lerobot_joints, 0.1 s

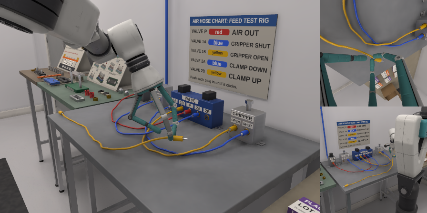R joints 9 83 -34 123 46 -83 113, 427 -557 926, 14 -40 -91, 33 -84 42, 15, tips 0 -27 168, 8 -1 196, -7 -1 195. Torso joints 448. Base. Camera -113 -937 1227, 75 58 -31, 61 -79 -1
{"j1.pos": 9.4, "j2.pos": 82.7, "j3.pos": -33.9, "j4.pos": 123.3, "j5.pos": 45.6, "j6.pos": -83.3, "j7.pos": 112.7, "grip.pos": 9, "thumb_x.pos": 0.0, "thumb_y.pos": -26.7, "thumb_z.pos": 167.6, "index_x.pos": 7.9, "index_y.pos": -1.2, "index_z.pos": 195.8, "middle_x.pos": -7.5, "middle_y.pos": -1.4, "middle_z.pos": 195.4, "t1.pos": 448.0, "forward.pos": 0.0, "left.pos": 0.0, "turn_left.pos": 0.0}

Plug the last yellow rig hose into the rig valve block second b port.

{"j1.pos": 13.3, "j2.pos": 78.3, "j3.pos": -34.3, "j4.pos": 120.1, "j5.pos": 43.7, "j6.pos": -81.1, "j7.pos": 98.2, "grip.pos": 14, "thumb_x.pos": 0.0, "thumb_y.pos": -27.0, "thumb_z.pos": 167.4, "index_x.pos": -13.8, "index_y.pos": -5.0, "index_z.pos": 186.1, "middle_x.pos": 14.9, "middle_y.pos": -4.3, "middle_z.pos": 185.8, "t1.pos": 448.0, "forward.pos": 0.0, "left.pos": -0.1, "turn_left.pos": 0.0}
